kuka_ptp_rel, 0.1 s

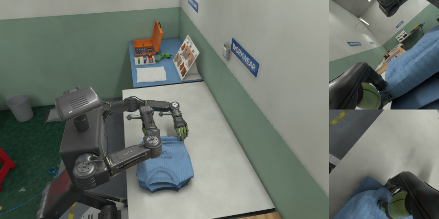R joints 88 -19 -93 75 85 -82 8, 326 188 85, 1 -52 -85, 7 85 -52, 6, tips 16 41 123, 21 63 125, 5 61 125, -12 58 121, -27 59 109. L joints 55 44 -56 65 139 -73 -91, 529 172 81, 5 -61 -79, -1 80 -61, 3, tips 16 -33 124, 21 -51 126, 4 -51 127, -12 -48 122, -28 -49 109. Torso joints 354. Base. Camera 280 -914 1173, 11 78 -61, 99 -16 -2

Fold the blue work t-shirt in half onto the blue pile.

R: PTP_REL {A1 -0.28, A2 -0.28, A3 -0.25, A4 -0.52, A5 -0.17, A6 0.23, A7 -0.20}
R: GRIP(0.0)
L: PTP_REL {A1 -0.40, A2 -0.10, A3 0.13, A4 -0.35, A5 -0.05, A6 -0.15, A7 -0.50}
L: GRIP(0.0)
